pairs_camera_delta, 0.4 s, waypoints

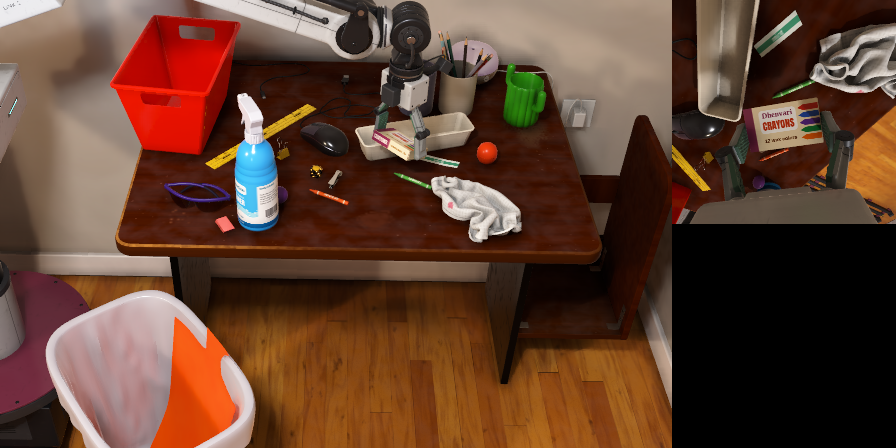R 125 -161 1784, -3 77 64, 68 49 -55, 95. Base. Camera 1130, 2 -76 -65

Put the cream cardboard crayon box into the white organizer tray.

position x=+2 y=-28 z=+28 rotation rx=-9.5 ry=-24.8 rz=-12.0 grip=-6 | base forward=+0 left=+0 turn_left=+0.0
